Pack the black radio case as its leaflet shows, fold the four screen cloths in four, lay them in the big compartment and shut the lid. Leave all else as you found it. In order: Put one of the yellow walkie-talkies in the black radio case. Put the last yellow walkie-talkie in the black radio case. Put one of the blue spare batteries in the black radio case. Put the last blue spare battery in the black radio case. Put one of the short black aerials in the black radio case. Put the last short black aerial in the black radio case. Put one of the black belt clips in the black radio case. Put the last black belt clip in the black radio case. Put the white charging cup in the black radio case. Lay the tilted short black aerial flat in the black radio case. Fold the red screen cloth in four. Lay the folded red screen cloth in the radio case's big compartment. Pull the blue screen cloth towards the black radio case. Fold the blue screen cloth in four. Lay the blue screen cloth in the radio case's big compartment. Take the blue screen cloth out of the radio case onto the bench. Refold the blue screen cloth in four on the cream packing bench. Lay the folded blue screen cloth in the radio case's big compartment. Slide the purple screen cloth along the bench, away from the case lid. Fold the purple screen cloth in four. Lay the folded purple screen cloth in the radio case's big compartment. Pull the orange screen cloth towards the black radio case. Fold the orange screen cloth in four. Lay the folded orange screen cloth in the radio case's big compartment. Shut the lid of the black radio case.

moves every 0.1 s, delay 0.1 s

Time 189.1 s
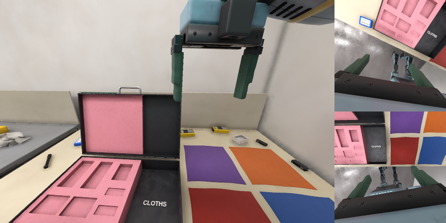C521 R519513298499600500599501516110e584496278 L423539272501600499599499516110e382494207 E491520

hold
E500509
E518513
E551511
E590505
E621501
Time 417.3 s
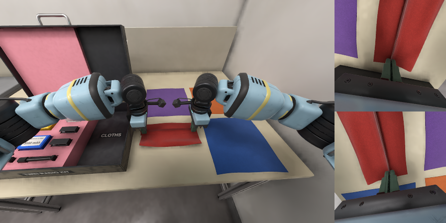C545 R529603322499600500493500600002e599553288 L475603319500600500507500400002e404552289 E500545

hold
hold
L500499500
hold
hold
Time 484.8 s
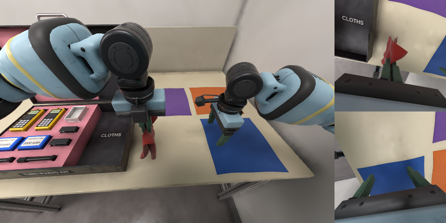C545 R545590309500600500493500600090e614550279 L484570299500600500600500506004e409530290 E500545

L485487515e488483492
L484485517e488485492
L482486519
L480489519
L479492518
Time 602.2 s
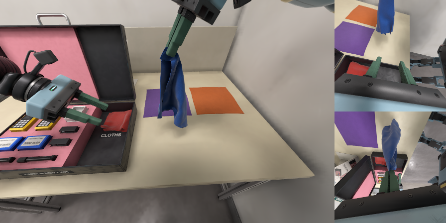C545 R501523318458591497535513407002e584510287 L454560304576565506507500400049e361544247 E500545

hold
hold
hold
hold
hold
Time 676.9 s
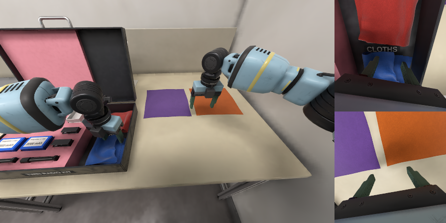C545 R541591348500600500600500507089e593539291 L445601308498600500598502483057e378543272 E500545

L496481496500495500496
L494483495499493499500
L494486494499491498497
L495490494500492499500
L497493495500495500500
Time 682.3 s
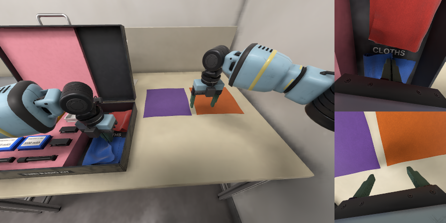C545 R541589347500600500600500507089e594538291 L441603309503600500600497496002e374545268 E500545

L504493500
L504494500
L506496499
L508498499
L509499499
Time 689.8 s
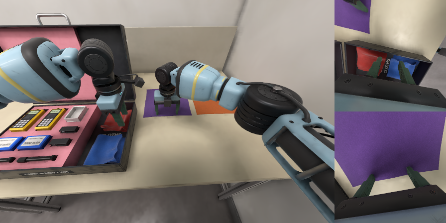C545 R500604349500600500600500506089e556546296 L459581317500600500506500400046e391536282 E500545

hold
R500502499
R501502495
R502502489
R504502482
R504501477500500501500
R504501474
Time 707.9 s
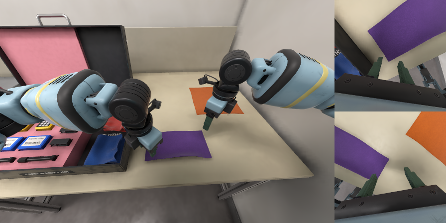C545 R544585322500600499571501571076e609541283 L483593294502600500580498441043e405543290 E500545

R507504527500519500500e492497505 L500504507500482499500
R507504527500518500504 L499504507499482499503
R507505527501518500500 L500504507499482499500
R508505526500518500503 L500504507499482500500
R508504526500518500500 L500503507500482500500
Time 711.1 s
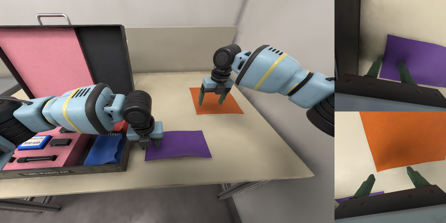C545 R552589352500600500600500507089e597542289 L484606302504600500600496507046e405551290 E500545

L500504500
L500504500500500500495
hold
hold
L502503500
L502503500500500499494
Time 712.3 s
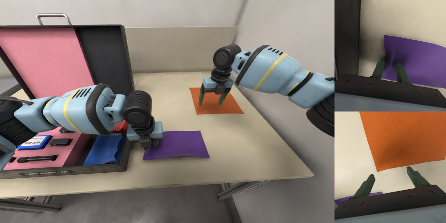C545 R552589352500600500600500507089e597542290 L484606302504600500600496507031e405551290 E500545

hold
L501503500500500500494
hold
hold
hold
L500503500500500500496
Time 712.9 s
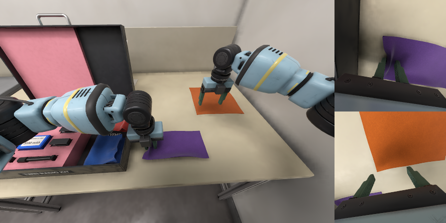C545 R552589352500600500600500507089e597542290 L484606302505600500600495507024e405551290 E500545

L500504500
hold
hold
L499503500500500500494
hold
hold
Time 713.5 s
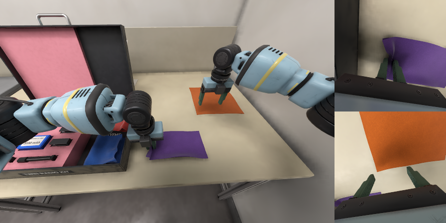C545 R552589352500600500600500507089e597542289 L484606302505600501600494507015e404551289 E500545

L499504499
L499504500500500501495
hold
L499504500499500501497
hold
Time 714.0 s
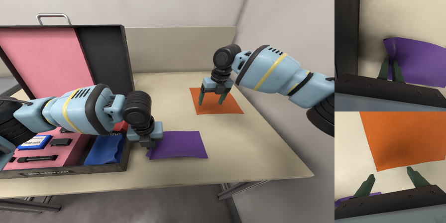C545 R552589352500600500600500507089e597542290 L484606302505600500600495507009e405551290 E500545

L500503500500500500497
hold
hold
L500504499
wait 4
L502498500
L505495500499500502500
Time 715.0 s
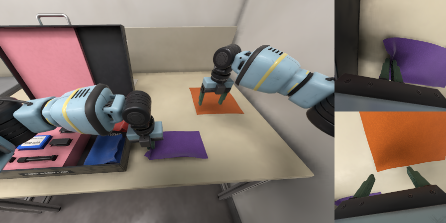C545 R552589352500600500600500507089e597542289 L484606302505600501600495507007e405551290 E500545

L509490500500500502497
L511486500500500502500
L511483501500500503504
L513483501499500503500
L514484501499500503500
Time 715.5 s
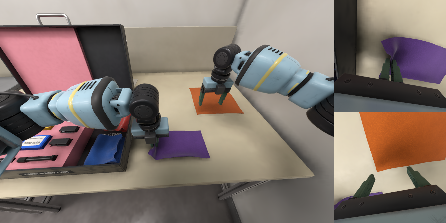C545 R552589352500600500600500507089e597542289 L489599302501600500600499507006e413546293 E500545

L514485501500500502500
L515485500500500502500
L516485500500500503500
L517487501500500503500
L518489501500500503500
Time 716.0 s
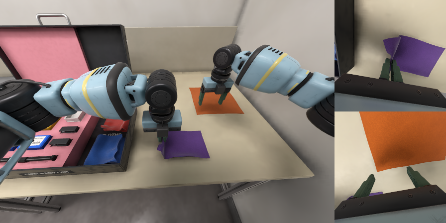C545 R552589352500600500600500507089e597542289 L497591302496600499600504507006e424541295 E500545

L519491501500500503500
L519494501500500503500
L520497501500500503500e525493501
L521501501500500503500e525493500
L520505501500500503500e527499500
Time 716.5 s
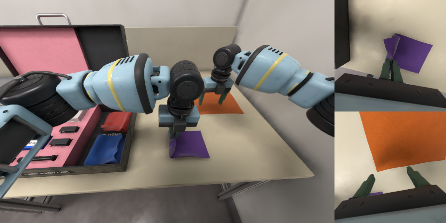C545 R552589352500600500600500507089e597542289 L508588303490600499599510507006e438538296 E500545

L519508501500500503500e524502499
L518510501500500503500
L518511501500500503500
L516514501
L515515501500500502500
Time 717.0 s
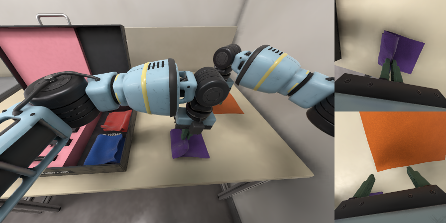C545 R552590352500600500600500507089e597542289 L518593304485599499599515507006e450540295 E500545

L515515501500501502500
L515515501500501502500
L513515501500500502500
L511513500500500502500
L509510500500500502500
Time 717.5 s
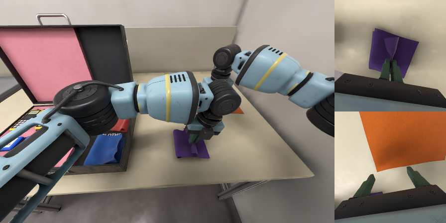C545 R552589352500600500600500507089e597542289 L525601304481598498598519506006e460544293 E500545

L507508500
hold
hold
hold
hold
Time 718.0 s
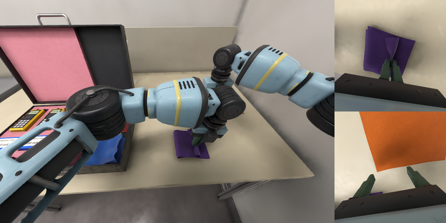C545 R552589352500600500600500507089e597542289 L528603304480598498598521506006e463545292 E500545

L502499500500500497510
L503498500501500493528
L503495500501499491500
L502492500501499489505
L501489500500500490500
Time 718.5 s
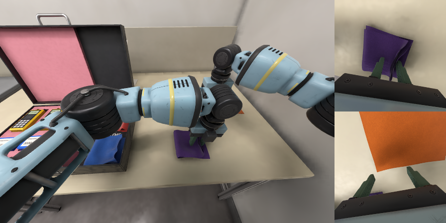C545 R552589352500600500600500507089e597542289 L529602304490599500599510507034e457546294 E500545

L499487499500500493500e485494503
L499486499500500495500
L498488499500500495494
L494493498
L490496498500500498495
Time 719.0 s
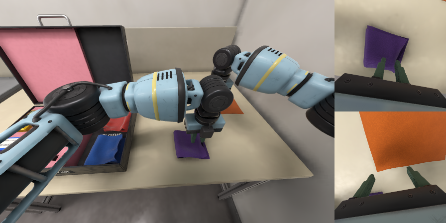C545 R552590352500600500600500507089e597542290 L528596304503600500600497507026e449544296 E500545

L488499497
L487501497500500500495
L487502497
L487502497500500500496
L487503497
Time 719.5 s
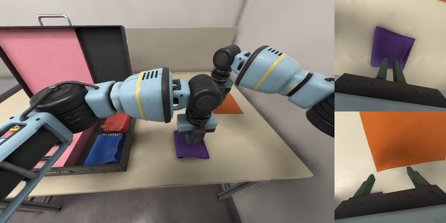C545 R552590352500600500600500507089e597542289 L522596302504600500600496507012e442545296 E500545

L488504498
L491507498
L494509498
L497508499
L498506500
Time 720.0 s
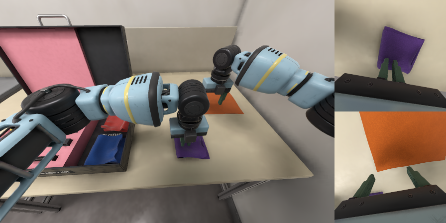C545 R552590352500600500600500507089e597542289 L517599301504600500600496507012e437547296 E500545

hold
hold
L500500500
hold
L499500500500500500509
L498499502
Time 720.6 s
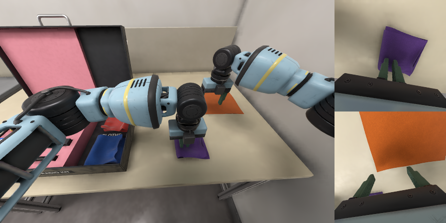C545 R552590352500600500600500507089e597542289 L516600301504600500600496507013e437548296 E500545

L496499504500500500523
L494498506500499499500e494496501
L493499507500499499512
L493502507
L495505507
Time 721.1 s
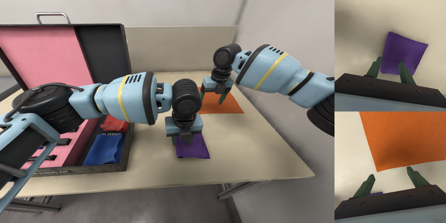C545 R552589352500600500600500507089e597541289 L513599304505600500600495508047e434546296 E500545

L497509505
L498510502
L499508501
L500506500
hold
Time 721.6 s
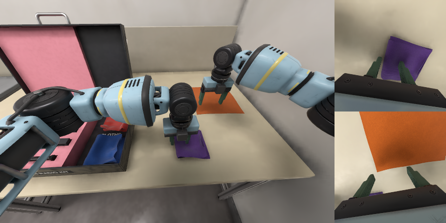C545 R552589352500600500600500507089e597542289 L512603305504600500600496508047e433548296 E500545

hold
hold
L500501500
L500502500
L500503500
L500503500
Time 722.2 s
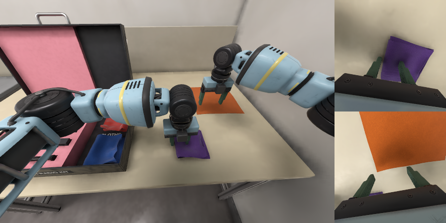C545 R552589352500600500600500507089e597542289 L512604305504600500600496508047e433549296 E500545

L500504500
L500504500
L500504500
L501503500
L500504500500500500496
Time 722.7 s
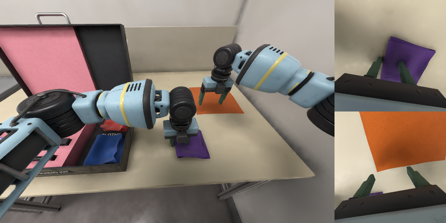C545 R552589352500600500600500507089e597542289 L512605305505600500600495508047e433550296 E500545

hold
L500504500500499500495
hold
L499503500500500501497
hold
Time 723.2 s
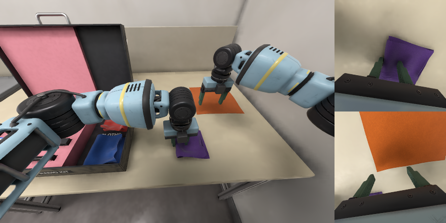C545 R552589352500600500600500507089e597542289 L513605305506600501599494508036e433550296 E500545

L499504500500500501496
hold
hold
hold
L498503500499500501494
hold
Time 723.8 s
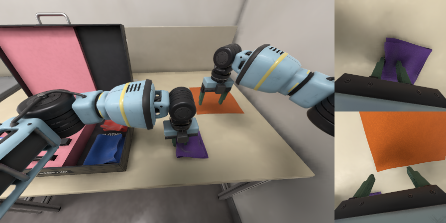C545 R552589352500600500600500507089e597542289 L513605305506600501599494508027e433550296 E500545

L499504500500500501500
hold
L498504500500500501495
hold
L498503500
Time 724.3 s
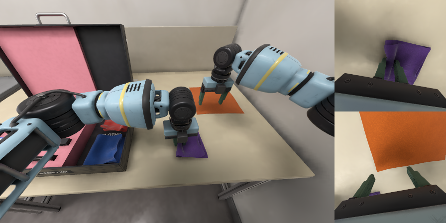C545 R552589352500600500600500507089e597542289 L513605305506600501599494508022e433550296 E500545

hold
L499504500500500501494
hold
hold
hold
L499504500499500501494
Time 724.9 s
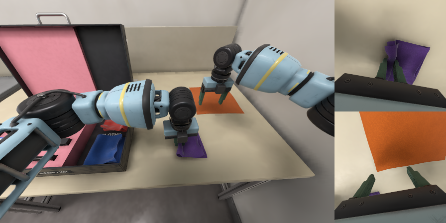C545 R552589352500600500600500507089e597542289 L513605305506600501599494508017e433550296 E500545

L499503500
hold
L499504500
L499504500500500501493
L499503500500500501493
L499503500500500500495
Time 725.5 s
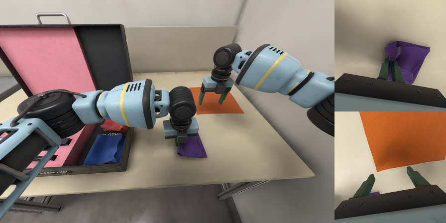C545 R552589352500600500600500507089e597542289 L513605305505600500600495508010e433550296 E500545

L500504500500500500495
L500504500500500500495
hold
L500503500
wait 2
L498497503500500501490
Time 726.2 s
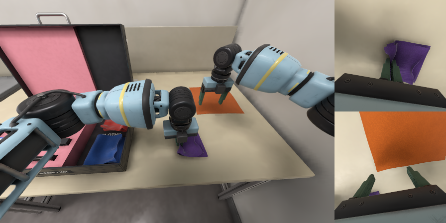C545 R552589352500600500600500507089e597542289 L513605305505600501600495508005e433550296 E500545

L495493506
L493487508500501501500
L491482510
L489479512500501501500
L488479513
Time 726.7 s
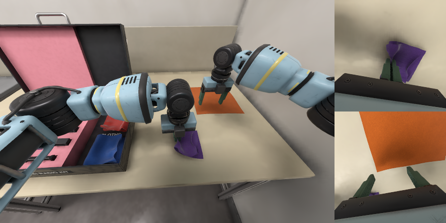C545 R552589352500600500600500507089e597542289 L509599309504600501600496507003e430546296 E500545

L486481514500500501500
L485482516
L485484516
L484485517
L484485517
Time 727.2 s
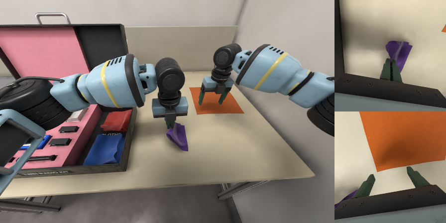C545 R552589352500600500600500507089e597542289 L501589317503600500600497507003e425541295 E500545

L484485517
L482487516e490491498
L481488516e490492498
L479491515e490494498
L478493514e487497497
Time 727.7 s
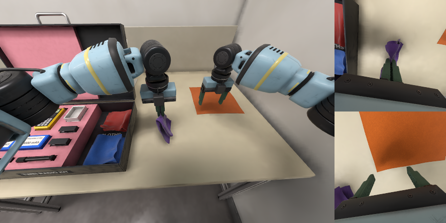C545 R552589352500600500600500507089e597541289 L492581326503600500600497507003e420537294 E500545

L477494513e487497497
L476495513e486496496
L478494512e487496496
L481495510
L485497508
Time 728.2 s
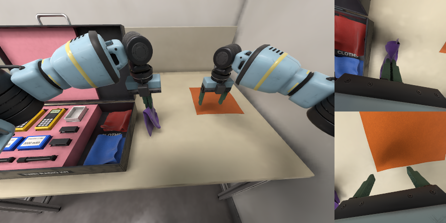C545 R552589352500600500600500507089e597542289 L479579333503600500600497507003e413536292 E500545

L490497506
L494499503
hold
hold
hold
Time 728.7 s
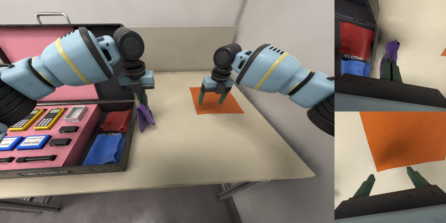C545 R552589352500600500600500507089e597541289 L476578335503600500600497507003e411536292 E500545

hold
hold
hold
hold
hold
